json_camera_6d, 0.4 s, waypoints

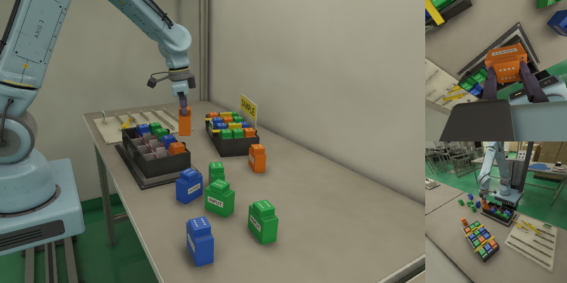R -86 -107 927, 12 91 39, 4 38 -92, 35. Base. Camera 441, 1 -93 -38
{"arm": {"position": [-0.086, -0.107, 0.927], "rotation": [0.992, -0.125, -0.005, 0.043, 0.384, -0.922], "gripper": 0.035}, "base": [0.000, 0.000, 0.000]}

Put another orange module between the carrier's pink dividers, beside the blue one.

{"arm": {"position": [-0.224, -0.128, 1.001], "rotation": [0.872, -0.314, 0.376, 0.473, 0.344, -0.811], "gripper": 0.025}, "base": [0.000, 0.000, 0.000]}
